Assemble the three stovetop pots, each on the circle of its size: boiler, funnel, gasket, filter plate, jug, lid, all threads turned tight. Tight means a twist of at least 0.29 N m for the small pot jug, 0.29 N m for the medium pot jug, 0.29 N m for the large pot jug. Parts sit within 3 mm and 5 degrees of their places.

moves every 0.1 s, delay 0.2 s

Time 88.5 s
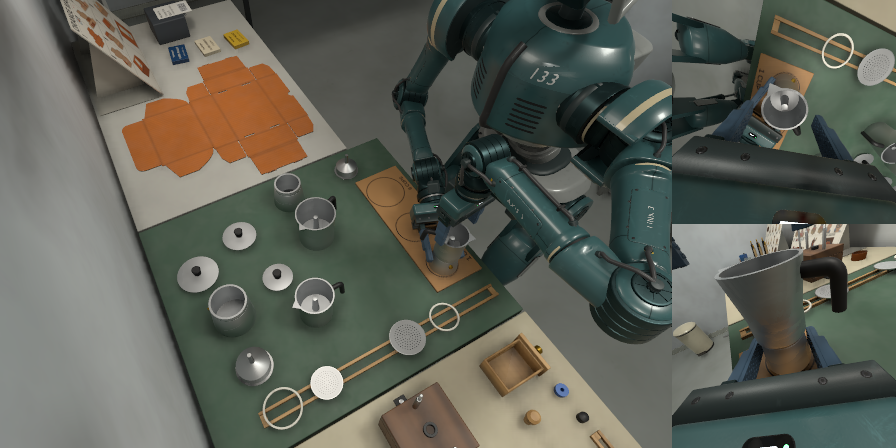C555 R562715373513526404401500486060e552706502 L561689376500600500425500434082e596633309

L500501500500450500500e500500499
L500500500500449500500
L500499500500449500500
L501505500500461499500
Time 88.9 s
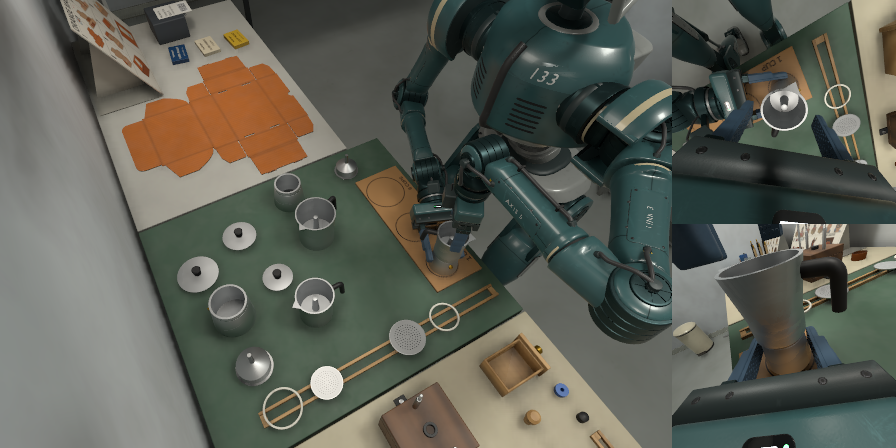C555 R562715373513526404401500486060e552706502 L561690376500600500500500400082e596633309

L501514500500481499500
L500516500e499506501
L500512500e500503500
L500506500
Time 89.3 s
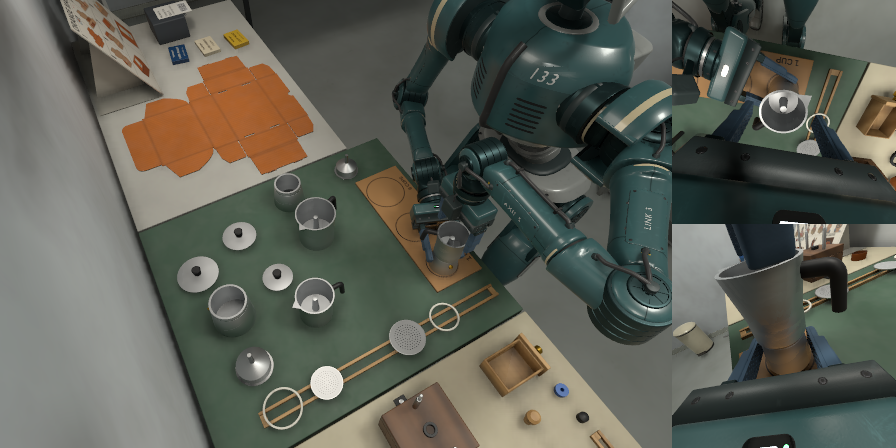C555 R562715373513526404401500486060e552706501 L561692376501600500544500410082e596635309

hold
hold
L500500500500500501478
hold
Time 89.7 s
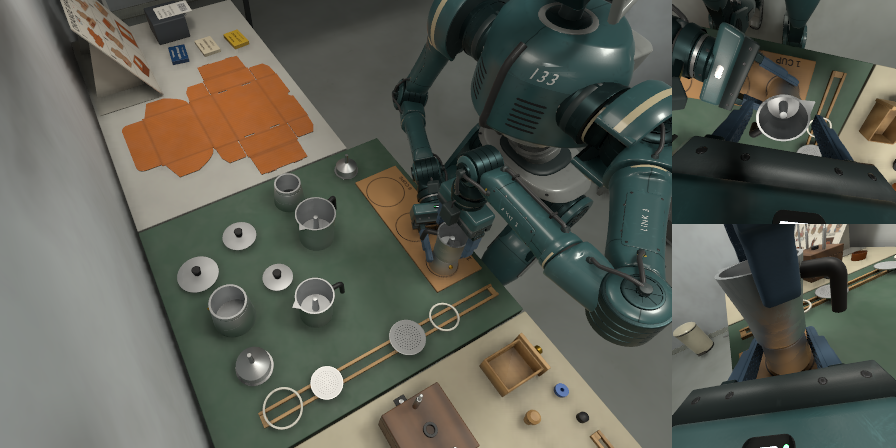C555 R562715373513526404401500486060e552706501 L561696376501600500544500410082e596636309

L500500500500500500500
hold
hold
hold
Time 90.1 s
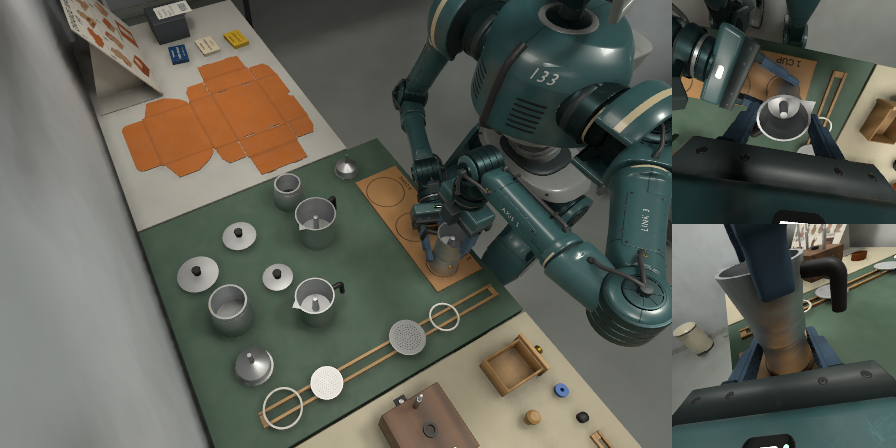C555 R562715373513526404401500486060e552706501 L561696376500600500544500410067e596636309

L500500500500512500492
L500500500500532500500
L500500500500546500500
L500500500500550500500
L500500500500551500500e499495500
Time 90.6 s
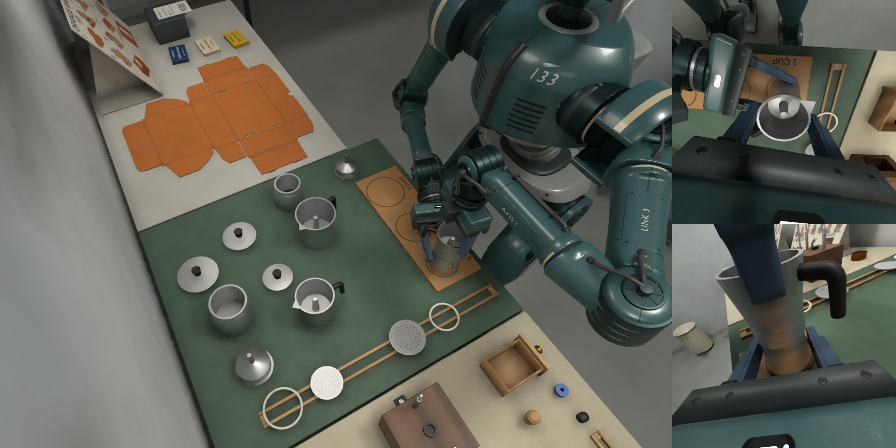C555 R562715373513525404401500487060e552706502 L561696376500600500515500401067e596636309

L500500500501551500500
L500500501501551500500
L500500501500551500500
L500500501500552500500
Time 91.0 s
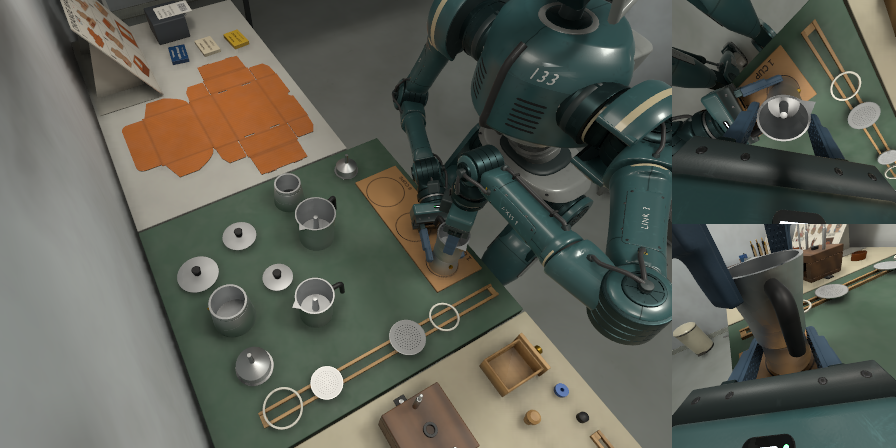C555 R562715373513526404401500487060e553706502 L561696375500600500443500418067e596634309

L500500500501551500500e500495500
L501500500501551500500
L501500500500551500500
L501500501500551500500
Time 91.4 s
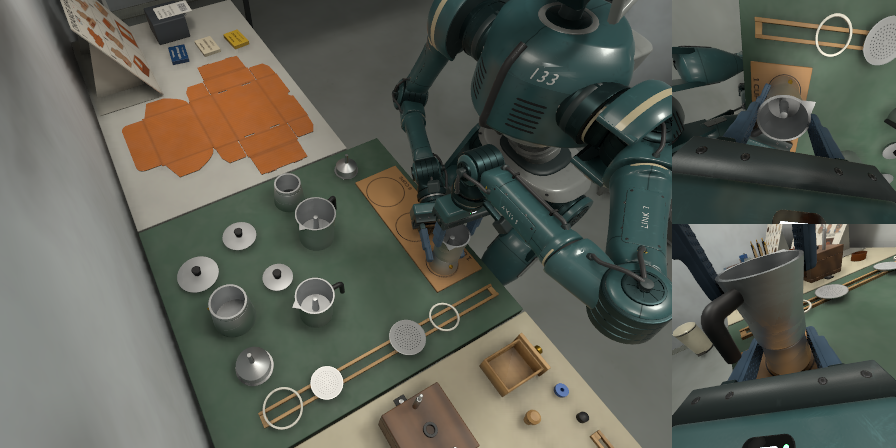C555 R562715374513526404401500486060e553706502 L561696375500600500402500481067e596633309

L501500500500551500500
L501501500500551500500e500495500
L501501500500552500500
L501501501500551500500
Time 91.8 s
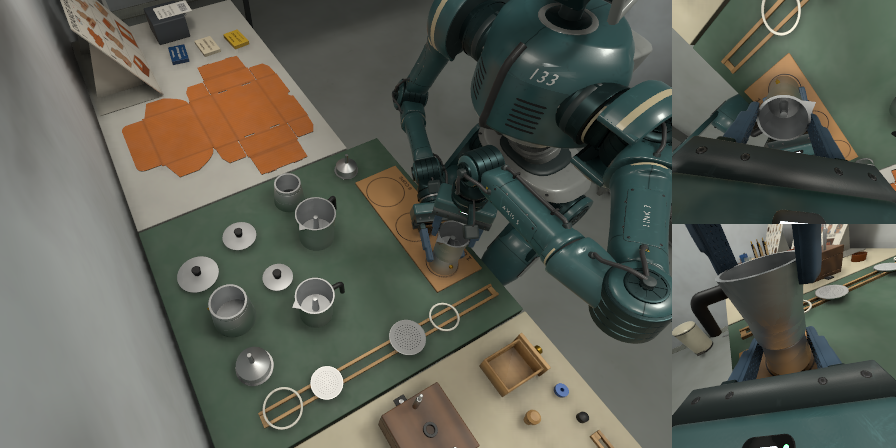C555 R562715374513525404401499486060e553706502 L561696375500600500416500555067e596632309

L501501501500551500500
L501501501501551500500
L501501500501552500500
L501501500501551500500e502496499
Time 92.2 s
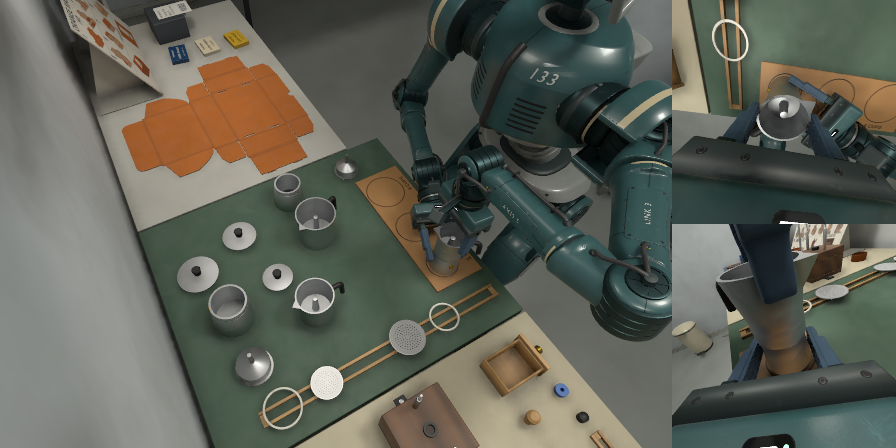C555 R562715373513525404401499486060e553706502 L561696375499600499477500597067e595631309

Re500500500 L501501501500551500500
L502501501500540499500
L502500500500520499500
hold
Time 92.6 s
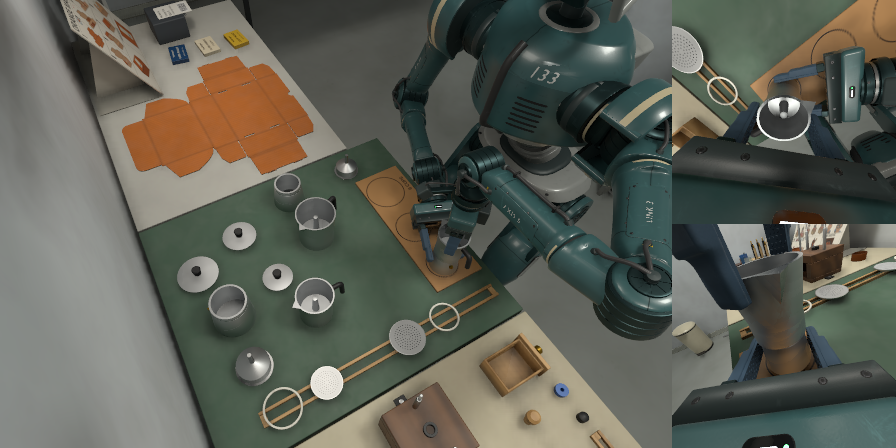C555 R562715373513525404401500486060e553706502 L561696376499600500550501587067e595630310

hold
hold
L501500500501500499515
hold
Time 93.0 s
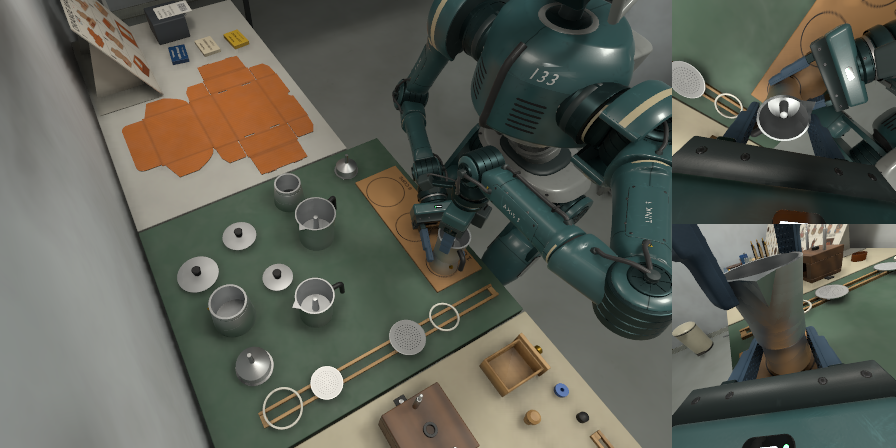C555 R562715373513525404401500486060e553706502 L561696376499600500558500582067e595630309

L500500500
hold
L500494500
L500483500
